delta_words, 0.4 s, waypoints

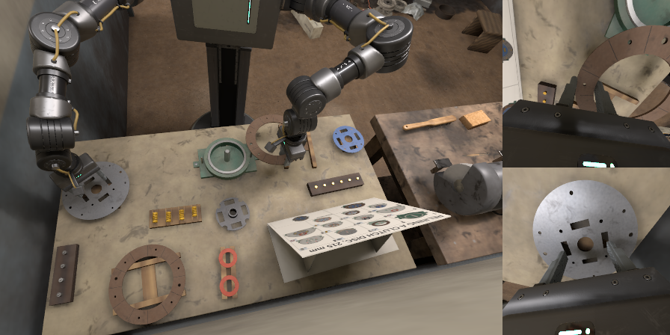R -444 822 331, 0 100 0, -70 0 -72, 74. L 187 769 434, 1 100 -1, -31 1 95, 33. Base. Camera 878, 8 89 45, 100 -9 0

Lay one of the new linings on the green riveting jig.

R right 0 L left 155 down 1 near 45 tipnear 1 cw 7 close 33 B500500500
